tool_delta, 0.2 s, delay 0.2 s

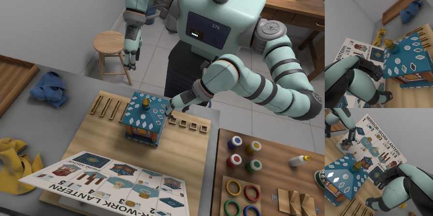R -60 430 416, 0 100 -1, -26 -1 -96, 30, tips 13 18 105, 18 60 106, 4 61 105. L 86 504 277, 0 100 0, 94 0 34, 35, tips 12 -16 104, 18 -63 106, 3 -63 105. Base. Camera 1543, 6 87 50, 100 -7 0

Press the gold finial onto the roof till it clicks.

R497496499501500500501t500501500i500500500 L499500501500500500501t500500500m500501500 B500500500
